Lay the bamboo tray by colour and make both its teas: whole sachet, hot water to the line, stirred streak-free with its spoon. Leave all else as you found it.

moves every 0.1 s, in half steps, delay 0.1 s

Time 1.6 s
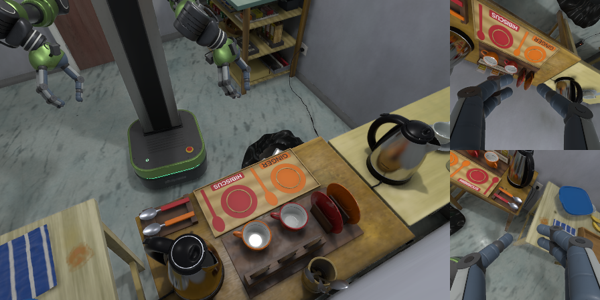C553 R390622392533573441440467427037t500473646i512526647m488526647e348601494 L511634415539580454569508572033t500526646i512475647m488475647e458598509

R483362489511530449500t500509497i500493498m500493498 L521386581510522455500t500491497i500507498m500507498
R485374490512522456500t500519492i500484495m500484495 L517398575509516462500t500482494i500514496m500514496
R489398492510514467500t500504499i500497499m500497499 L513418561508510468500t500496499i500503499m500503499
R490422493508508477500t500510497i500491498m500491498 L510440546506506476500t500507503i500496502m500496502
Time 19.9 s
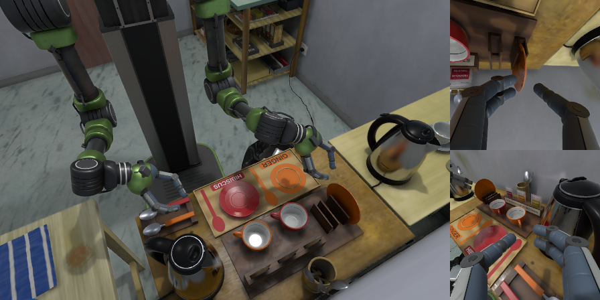C553 R466667336581547465460500408026t500478646i512521646m488521646e387667417 L576676365559567456573478564026t500522645i512479646m488479647e493667452

hold
L505506496t500496500i500503500m500505499
L515516490i500504500
L526528483t500495500m500505500
L532536477t500499500i500501500m500501500
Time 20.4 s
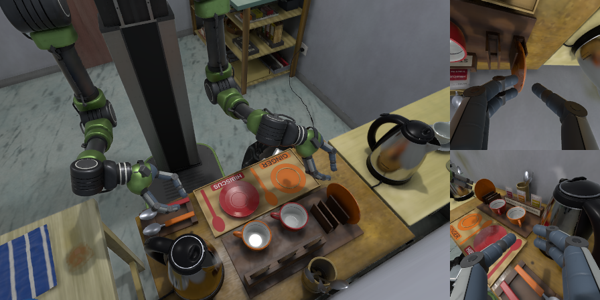C553 R466667336581547465460500408026t500478646i512521646m488521646e387667417 L578677364560567456573477564020t500519645i512482646m488482646e493667451

L532536477t500492497i500505498m500506498
L528532479t500497499i500501500m500502499
L524526484t500491497i500506498m500507498
L520520486t500503501i500500501m500498501
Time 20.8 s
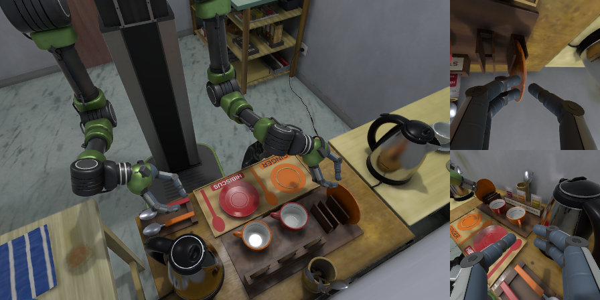C553 R466667336581547465460500408026t500478646i512521646m488521646e387667417 L583683360560567456573477564011t500513644i512485645m488486645e495666448

L511514493t500499500i500502500m500501500
Lt500505503i500498502m500496502
Lt500503502m500498501
Lt500503501
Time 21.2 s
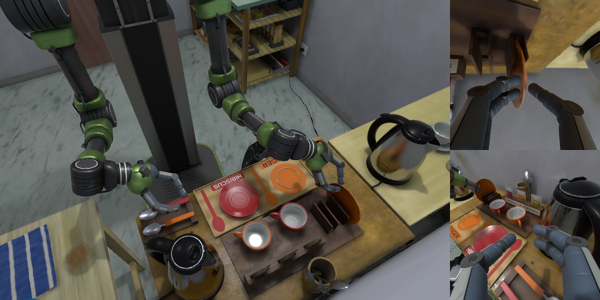C553 R466667336581547465460500408026t500478646i512521646m488521646e387667417 L585686358560567456573477564012t500514645i512485646m488486646e497666446

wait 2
L500498500t500495500i500506500m500505500
hold
Li500506499
Lt500495500i500506499m500505500
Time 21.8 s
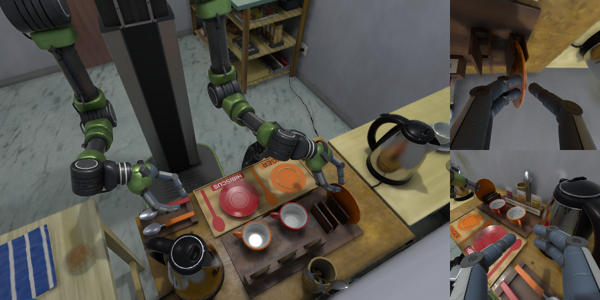C553 R466667336581547465460500408026t500478646i512521646m488521646e387667417 L585686358560567456573477564008t500513645i512488647m488488647e497666446

Lt500495500i500506500m500505500
Lt500495500i500501500m500505500
Lt500495497i500505498m500504498
Lt500483490i500514492m500514493
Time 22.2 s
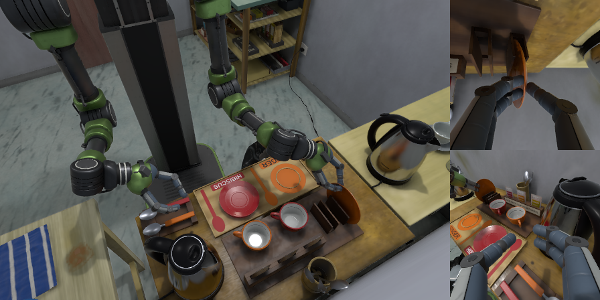C553 R466667336581547465460500408026t500478646i512521646m488521646e387667417 L585686358560567456573477564000t500509645i512492647m488492647e497666446

Lt500472482i500524487m500523487
Lt500470479i500525485m500525485
Lt500471481i500525486
hold
L499488502
L499474502
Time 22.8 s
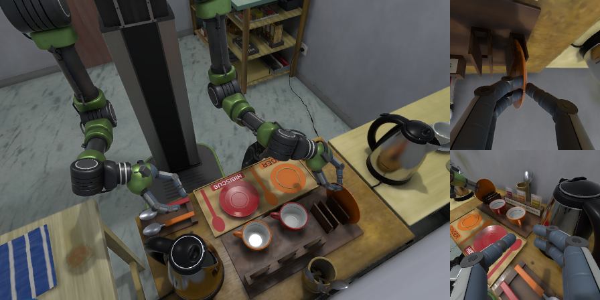C553 R466667336581547465460500408026t500478646i512521646m488521646e387667417 L585686358560567456573477564000t500507644i512493646m488493646e497666446

L499450502
L499426502
L492412514
L480412537
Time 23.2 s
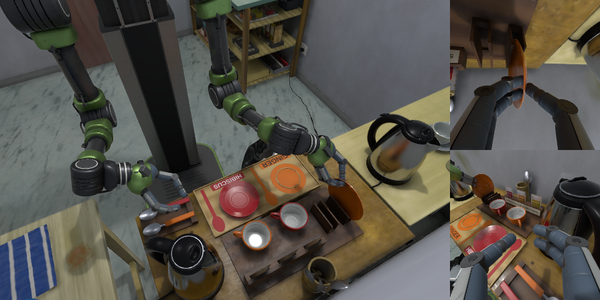C553 R466667336581547465460500408026t500478646i512521646m488521646e387667417 L585678358560567456573477564000t500507644i512493646m488493646e497666445

L464430569
L448450601497500501500
L438478610485496505500
L434508596463490511500
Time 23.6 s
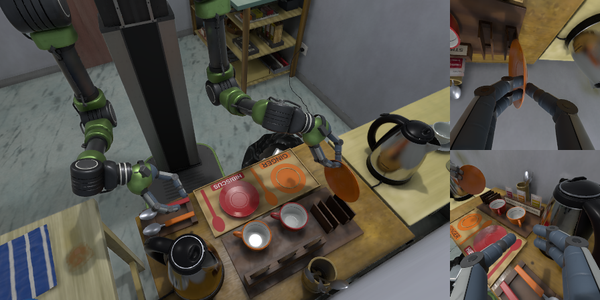C553 R466667336581547465461500408026t500478646i512521646m488521646e387667417 L579667369559567455573478564000t500507644i512493646m488493646e494666450

L437534568443482518500
L442550543430478524500
L446556529427474526500
L448558525426470531500
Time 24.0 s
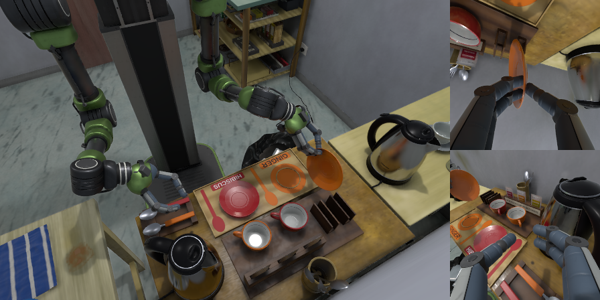C553 R466667336581547465461500408026t500478646i512521646m488521646e387667417 L569672380558557441567507574000t500507644i512493646m488493646e483666468

L449558523430468533500
L449558523430466536500
L448558521434464538500
L448556521436462539500
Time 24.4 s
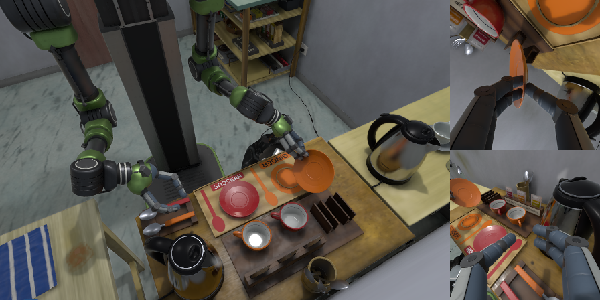C553 R466667336581547465460500408026t500478646i512521646m488521646e387667417 L561681384561541432548549573000t500507644i512493646m488493646e476663481

L449556519437460540500t500473482m500525485
L449556519439458541500
L448556521441456544500
L449554519443454546500
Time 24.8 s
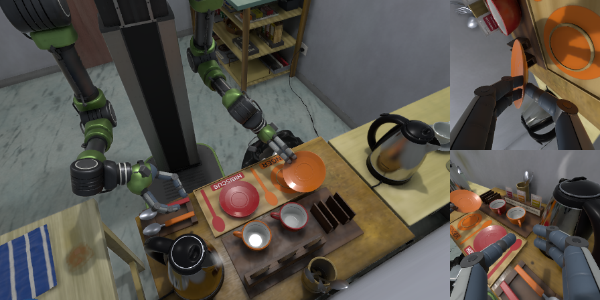C553 R466667336581547465460500408026t500478646i512521646m488521646e387667417 L552691386568532434518581557000t500507644i512493646m488493646e474659490

L452552518449454544500
L456546516455458541500
L462538513464464534500
L471528511472472528500
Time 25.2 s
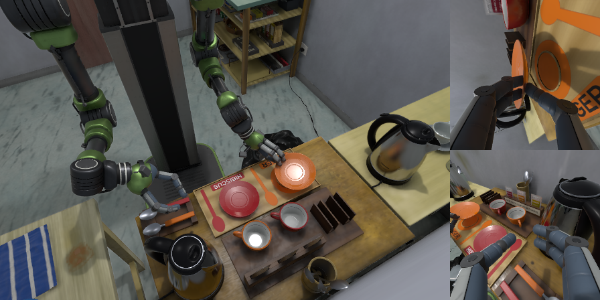C553 R466667336581547465460500408026t500478646i512521646m488521646e387667417 L545699389576532444484594531000t500507644i512493646m488493646e476657496

L482518508482482519500
hold
hold
hold
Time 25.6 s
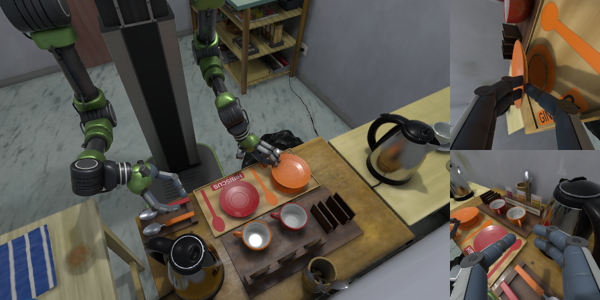C553 R466667336581547465460500408026t500478646i512521646m488521646e387667417 L542703391578534448471594519000t500507644i512493646m488493646e477657498

hold
L500508500504500505500t500476486i500523487m500523487
L501516498509500512500t500479488i500521488m500522488
L502522497514500520500t500480489i500520489m500520489
L502520497515500525500t500481490i500519490m500519490
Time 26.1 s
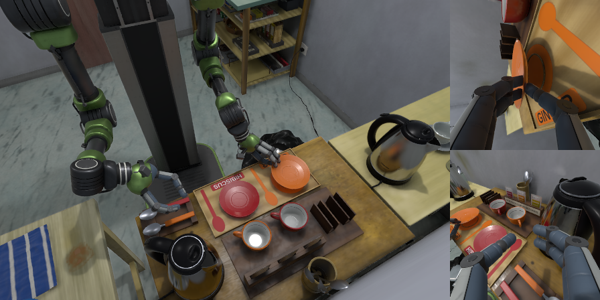C553 R466667336581547465460500408026t500478646i512521646m488521646e387667417 L542704391578538449469593521000t500507644i512493646m488493646e477657497

L502518497516500528500t500482491i500518491
L501514498518500529500m500518490
L501512498518500529500t500483491i500517491m500517491
L502512501519500527500
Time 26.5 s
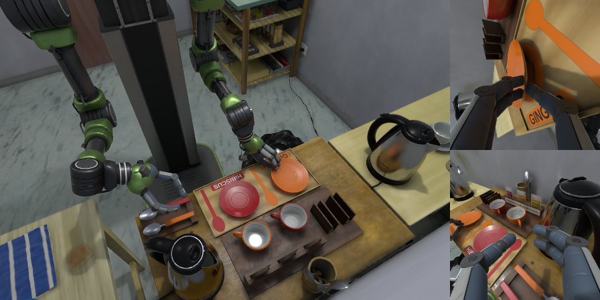C553 R466667336581547465460500408026t500478646i512521646m488521646e387667417 L542708390571553453455585529000t500508644i512493646m488493646e476660490

L502512501517500526500i500516492m500516492
L502510501515500522500t500482491
L500506500511500516500i500515493
L500504500m500515493
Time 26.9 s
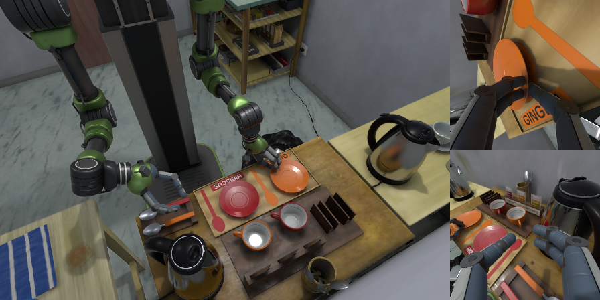C553 R466667336581547465460500408026t500478646i512521646m488521646e387667417 L542710390562568459443574537000t500509645i512494645m488494645e477663482

hold
hold
hold
L502498501t500490496i500508497m500507497
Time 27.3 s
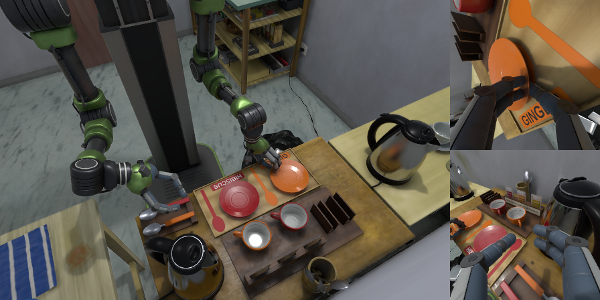C553 R466667336581547465460500408026t500478646i512521646m488521646e387667417 L542710390559571461441571539000t500509645i512494645m488494645e478663480

L503496499t500501500i500501500m500501500
L498492503t500501500i500498500m500499500
L490490508t500502500i500497500m500497500
L479480516t500503500i500496500m500496500
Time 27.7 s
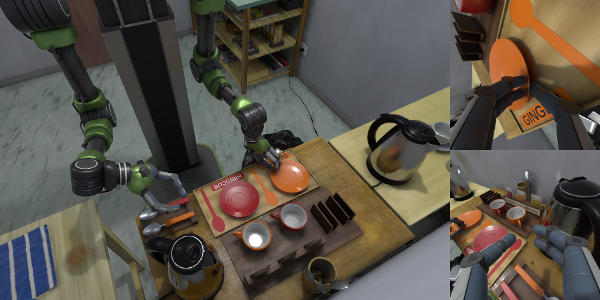C553 R466668336581547465460500408026t500478646i512521646m488521646e387667417 L542710390559571461441570539002t500512646i512492646m488492646e478663479

L470468520498500499500t500507499i500491500m500491500
L470446508492494502500t500516500i500483501m500483501
L478432490485484505500t500522500i500477501m500477501
L493438452471468511500t500526500i500473501m500473501
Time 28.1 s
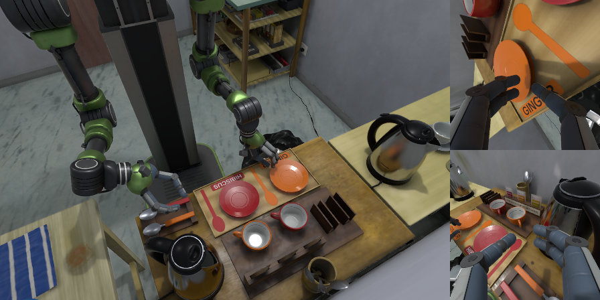C553 R466667336581547465460500408026t500478646i512521646m488521646e387667417 L538704392559570461440571537024t500522646i512481646m488481646e477662483

L510452420459454518500t500527500i500471500m500471500
L519468400454444524500t500527500i500471500m500471500
L521472397453442528500t500526499i500473499m500473499
L517478415462452526500t500518499i500481499m500481499
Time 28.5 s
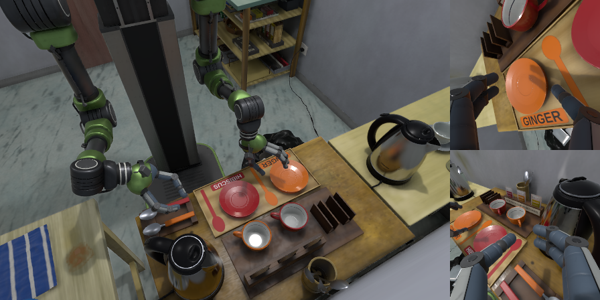C553 R466667336581547465460500408026t500478646i512521646m488521646e387667417 L539696379563568462427569503091t500555646i512447647m488447647e481664477

L512484435471464522500
L510488455478474517500t500504500
L509488461481478517500
L508488463482478515500
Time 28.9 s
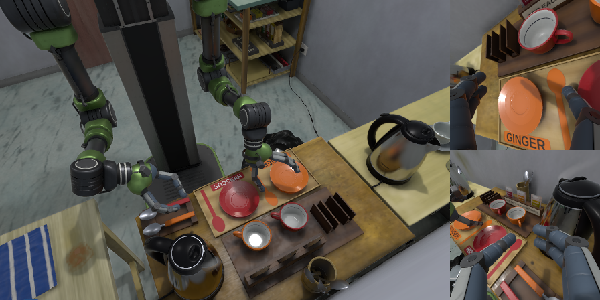C553 R466667336581547465460500408026t500478646i512521646m488521646e387667417 L542693368562570464421557476119t500569645i512433647m488433647e485666468

L509490461484478516500
L509488461484478516500
L509488461484480519500
L508488463484480519500
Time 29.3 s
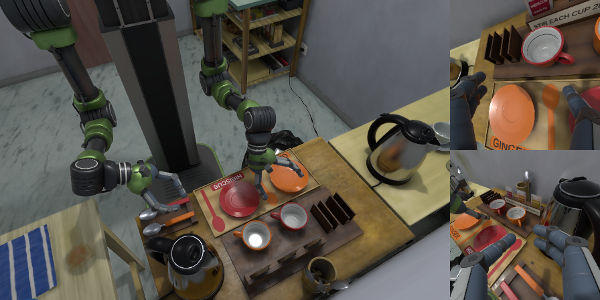C553 R466667336581547465460500408026t500478646i512521646m488521646e387667417 L543692361560572465421547461119t500569646i512433647m488433646e487667463

L508490463484480519500
L508490463484478519500
L510492464486478520500
L510492464486480520500
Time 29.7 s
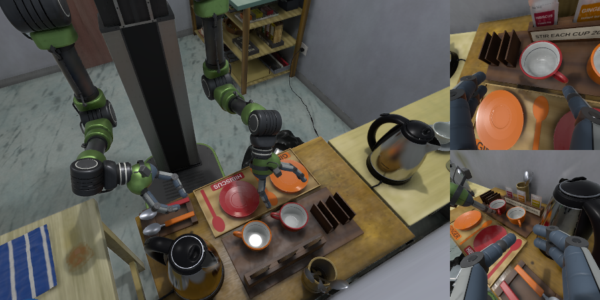C553 R466667336581547465460500408026t500478646i512521646m488521646e387667417 L545690355556576466422534447119t500569646i512433647m488433646e490667458

L510494467488480521500
L510496467488480521500
L510498467489480519500
L511500469492482518500
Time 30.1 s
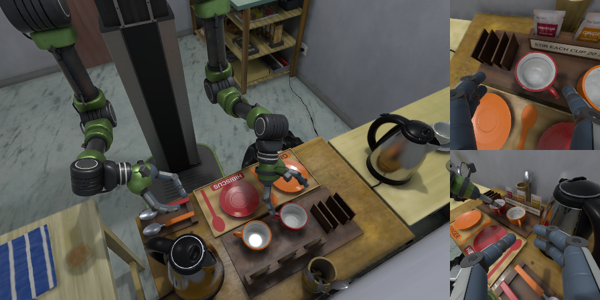C553 R466667336581547465460500408026t500478646i512521646m488521646e387667417 L546690349550580467426520436119t500569646i512433647m488433646e493667452

L511504474493484519500
L510504478494484518500
L511508481494484518500
L511506481495486516500
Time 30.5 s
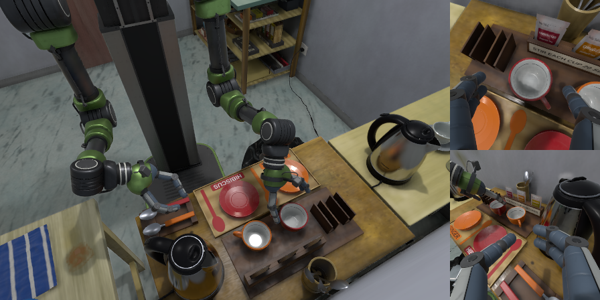C553 R466667336581547465460500408026t500478646i512521646m488521646e387667417 L548691344545584468431510429119t500569646i512433647m488433646e495666447

L509506484496488514500
L507504488496492511500
L504502489497492510500
L505502491498494508500
